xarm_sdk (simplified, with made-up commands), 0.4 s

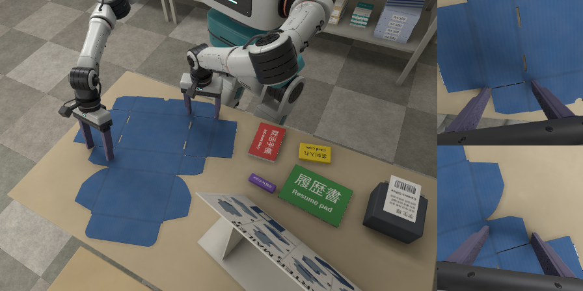R 675 -96 19, 32 14 -94, 20 -98 -8, 90. L 327 46 17, 3 -8 -100, 56 -82 8, 89. Base. Camera 737 596 823, -36 -42 -83, -70 71 -6
right.set_servo_cartesian([674.7, -95.9, 19.4, -175.2, -20.0, 9.8])
right.set_gripper_position(597)
left.set_servo_cartesian([327.0, 45.8, 16.9, 175.2, 1.3, 34.3])
left.set_gripper_position(593)
base.move(0.0, 0.0, 0.0)

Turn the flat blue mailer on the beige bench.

right.set_servo_cartesian([628.1, -130.5, 14.3, -175.0, -10.5, 5.4])
right.set_gripper_position(598)
left.set_servo_cartesian([346.1, 104.7, 12.2, 175.0, 0.0, 18.5])
left.set_gripper_position(598)
base.move(-0.2, 0.2, 0.0)
